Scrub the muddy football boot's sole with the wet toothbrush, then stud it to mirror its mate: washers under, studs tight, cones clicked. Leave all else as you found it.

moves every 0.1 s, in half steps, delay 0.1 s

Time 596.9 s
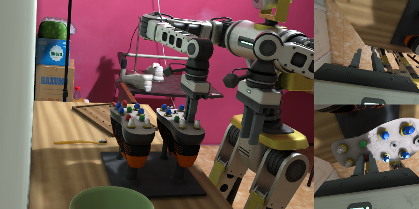C517 R535597529500600500472500596014e499537592 L561582457500600500474500597030e630543444

hold
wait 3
R500498500
R500496500
hold
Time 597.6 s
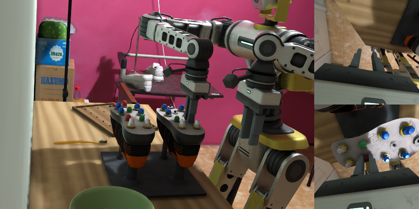C517 R535597529500600500472500596014e499537592 L561582457500600500474500597030e630543444

hold
R500500500
hold
hold
hold
R500500500500500500514
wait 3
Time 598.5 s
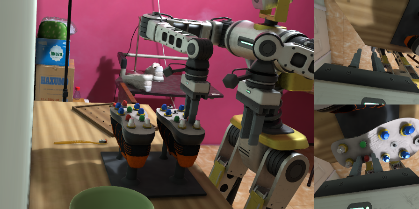C517 R535597529500600500472500596028e499537592 L561582457500600500474500597030e630543444

R500488500
R499460502500502500500
R495438517500514500500
R487436551500540500500
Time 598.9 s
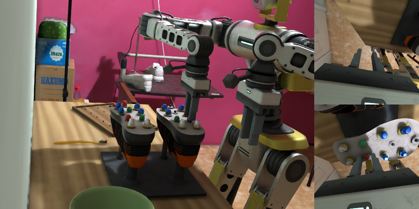C517 R534593529500600500473500596028e499535592 L561582457500600500474500597030e630543444

R474446585500562500500
R467464606500570500500
R465482616502570501500
R464494618502570501500
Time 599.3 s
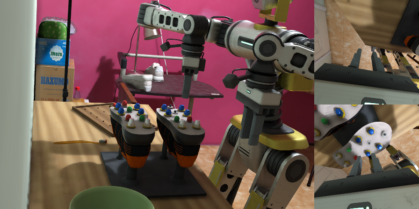C517 R529582546500600499513501599028e495529609 L561582457500600500474500597030e630543444

R464506618501572498500
R466520618501572498500e528510643
R468534615503572499500
R468548608502572501500
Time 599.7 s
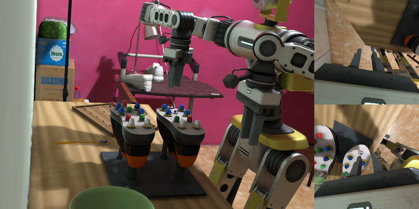C517 R522583571500600500562500579028e498530640 L561582457500600500474500597030e630543444

R468558604502570501500
R469562602500570500500
R471564603500570500500
R471564603502570501500
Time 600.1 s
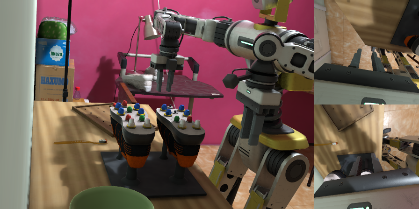C517 R514594594500600500594500535028e512537667 L561582457500600500474500597030e630543444

R470564600502570501500
R470564598500572500500
R470564600500572500500
R470562600502570501500
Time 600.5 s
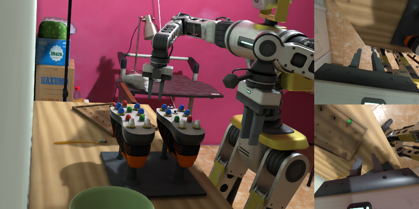C517 R508609617500600500598500481028e532539683 L561582457500600500474500597030e630543444

R471562597502566501500
R475560587500562500500
R479556569500552500500
R486556542500538500500
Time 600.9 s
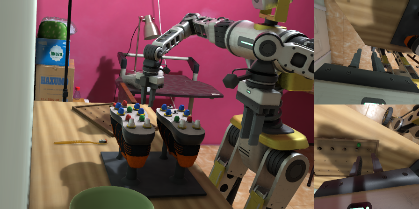C517 R502623638501600500576500435028e543538688 L561582457500600500474500597030e630543444

R494552519502524501500
R497538507
R500522500
R500510500
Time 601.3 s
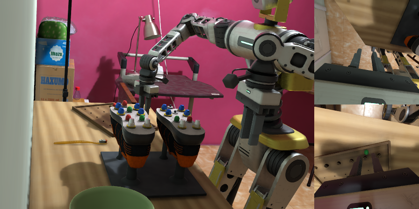C517 R500634644501600501561500421028e541539687 L561582457500600500474500597030e630543444

hold
hold
hold
hold
R501518498497500501500
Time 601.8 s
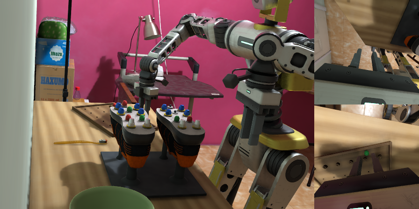C517 R500635644500600501562500421028e540539687 L561582457500600500474500597030e630543444

R501536498
R500538500
R498528499
R500514500
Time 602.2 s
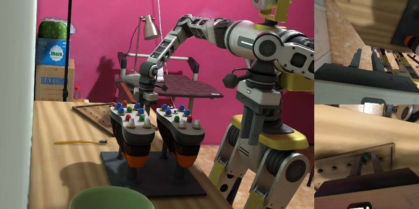C517 R500642644500600499562500421028e537540686 L561582457500600500474500597030e630543444

R500504500
hold
hold
R500500500500500500471
hold
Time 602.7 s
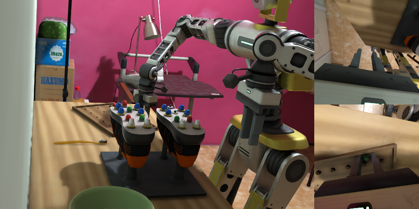C517 R500643644500600500562500421028e536541685 L561582457500600500474500597030e630543444

hold
hold
R500486500
R501460498500498500500
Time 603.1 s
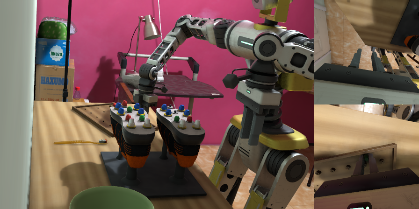C517 R500642644500600500562500421014e536541685 L561582457500600500474500597030e630543444

R504436486500482500500
R509422465500456500500
R515424439500438500500
R519436421500430500500
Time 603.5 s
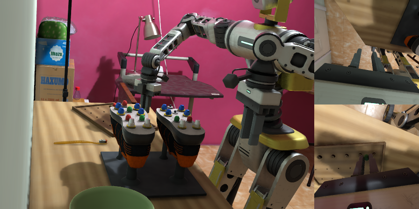C517 R501630640500600499574500432014e541538687 L561582457500600500474500597030e630543444

R521444411500428500500
R524446410500428500500
R524446410500428500500
R523448412500428500500e429502458
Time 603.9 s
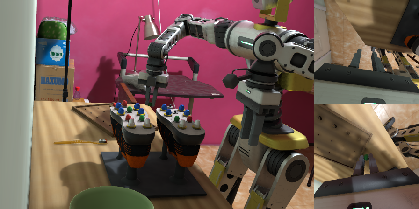C517 R506615619499600499599501487014e534540684 L561582457500600500474500597030e630543444

R523448412501428498500e421494446
R521446411500430500500e419488435
R524446410500430500500
R524446410500428500500
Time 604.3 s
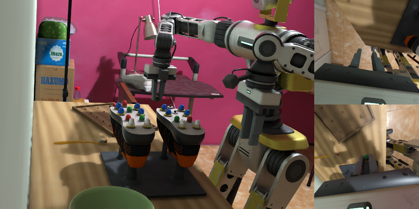C517 R511603599499600500591501541014e518539673 L561582457500600500474500597030e630543444

R524448410500428500500
R522446409498430499500
R522448409499430497500
R524452410501430498500e458466395
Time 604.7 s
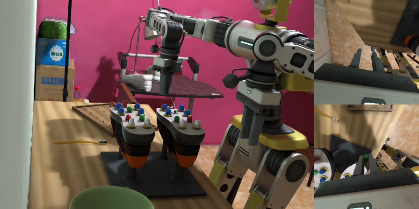C517 R516591580500600500556501583014e503535653 L561582457500600500474500597030e630543444

R523460406500430500500
R526474400498428499500
R524492404498432499500
R521508416497438501500
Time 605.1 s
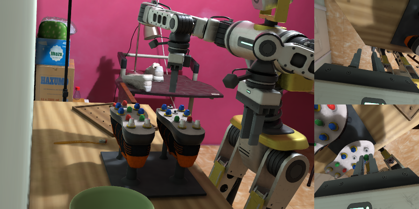C517 R521584561500600500512500599014e495529628 L561582457500600500474500597030e630543444

R516524437497450501500
R509542465500468500500
R502546486500484500500
R500534496
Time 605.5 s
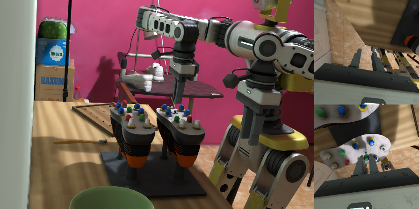C517 R525590547500600500473500596014e494532612 L561582457500600500474500597030e630543444

R500520500
hold
hold
hold
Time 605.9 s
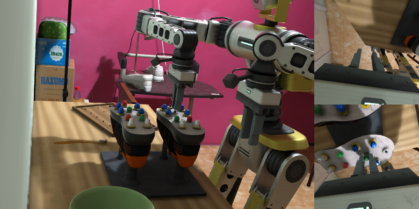C517 R525594547500600500472500596014e494535612 L561582457500600500474500597030e630543444

R498500499
R497504501
R497508501
R500508500
R500510500
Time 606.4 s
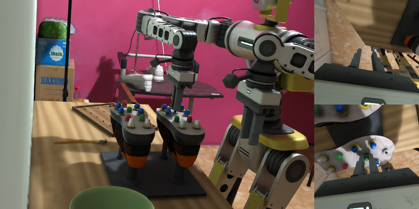C517 R525595547500600500472500596014e494536612 L561582457500600500474500597030e630543444

R500510500
R500512500
R500514500
R500512500
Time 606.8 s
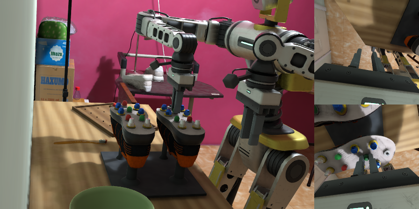C517 R525597547500600500472500596014e494537612 L561582457500600500474500597030e630543444

R500516500
R498500499
hold
hold
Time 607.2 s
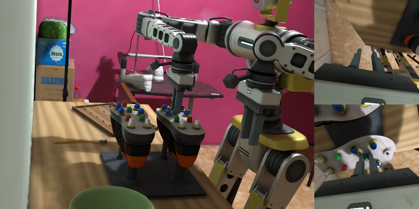C517 R525597547500600500472500596014e494537612 L561582457500600500474500597030e630543444

hold
hold
hold
R498498499
hold
R498496499
hold
hold
R500500500500500500500
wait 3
R500500500500500500514
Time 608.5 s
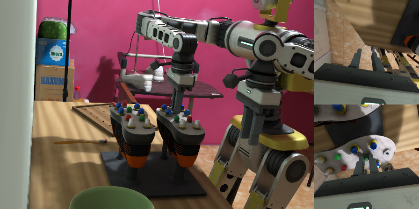C517 R525597547500600500473500596014e494537612 L561582457500600500474500597030e630543444

hold
hold
hold
R500488500
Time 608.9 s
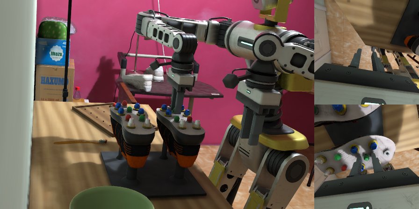C517 R525597547500600500473500596028e494537612 L561582457500600500474500597030e630543444

R497460501497502501500
R492446518497512501500
R476460555500534500500
R464486589500550500500
